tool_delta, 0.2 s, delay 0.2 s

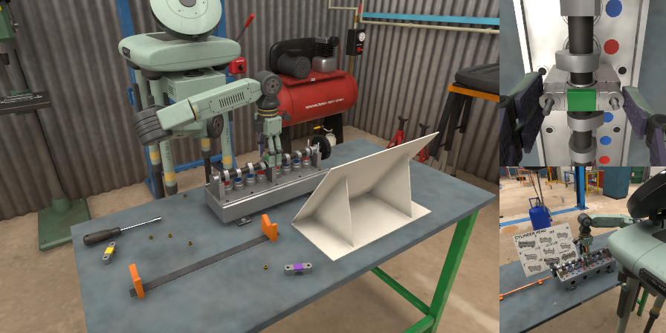R 47 495 1001, 0 100 0, -49 0 87, 70. Base. Camera 652, -1 47 88, 100 3 0

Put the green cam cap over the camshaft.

R500500500500500500515 B500500500
